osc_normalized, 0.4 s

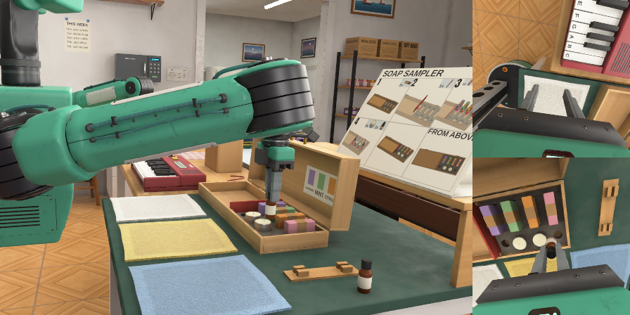R 587 -99 123, 0 0 -100, -1 -100 0, 18. L 346 393 144, 0 0 -100, 100 -1 0, 51. Base. Camera 153 -957 379, 36 92 -17, 93 -36 5

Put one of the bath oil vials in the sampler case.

[-0.017, 0.512, -0.014, 0.000, 0.000, 0.000, 0.76, 0.000, 0.000, 0.000, 0.000, 0.000, 0.000, 0.08, 0.000, 0.000, 0.000]
